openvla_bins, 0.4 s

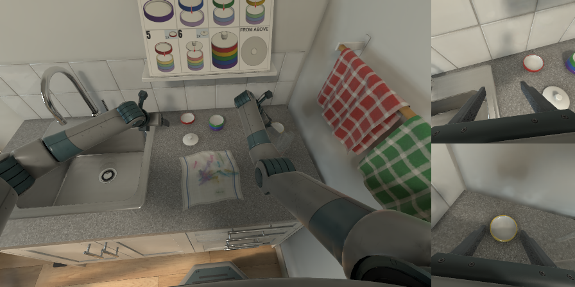R 282 -81 947, 64 34 69, 24 77 -60, 91. L -273 -92 886, 2 1 100, 100 3 -2, 94. Base. Head -5 52. Camera 1633, 0 -61 -79

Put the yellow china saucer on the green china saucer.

137 128 130 128 128 128 182 128 128 128 128 128 128 187 128 128 128 128 128
